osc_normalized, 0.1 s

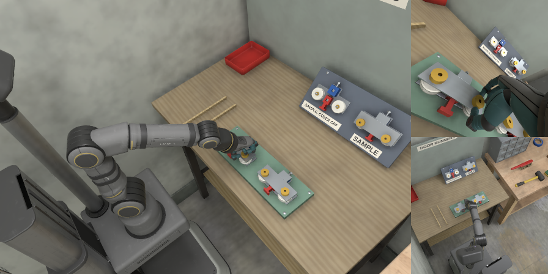R 433 -112 40, -1 0 -100, 97 -23 -1, 16, tips 14 20 90, 14 59 92, 6 36 60. Base. Camera 102 -608 891, 25 59 -77, 80 -57 -17

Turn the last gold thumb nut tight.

[0.004, 0.004, 0.002, -0.002, 0.001, 0.281, 0.61, 0.000, 0.000, 0.000, 0.000, 0.000, 0.000, 0.000, 0.000, 0.000, 0.000, 0.000, 0.000]
